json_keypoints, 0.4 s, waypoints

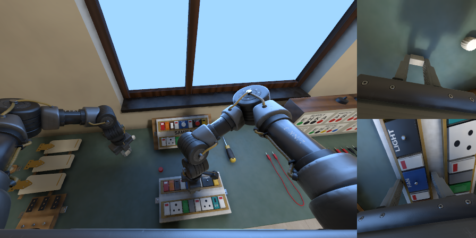R 314 -57 55, -1 0 -100, -99 -11 0, 64. L 489 297 23, 0 -1 -100, 81 -59 0, 29. Base. Head 0 48. Camera 129 0 706, 67 0 -74, 0 -100 0
{"right": {"points": [314.6, -56.6, 174.7, 355.7, -51.9, 54.5, 272.4, -61.1, 54.9]}, "left": {"points": [488.3, 297.6, 143.0, 508.4, 282.6, 23.1, 468.6, 311.4, 22.9]}, "base": [0.0, 0.0, 0.000], "head": [0.001, 0.837]}

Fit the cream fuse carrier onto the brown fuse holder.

{"right": {"points": [322.5, -78.6, 218.5, 363.5, -73.9, 98.3, 280.2, -83.1, 98.7]}, "left": {"points": [477.5, 280.5, 186.1, 496.4, 267.5, 66.3, 459.0, 292.1, 66.0]}, "base": [0.0, 0.0, -0.001], "head": [0.000, 0.837]}
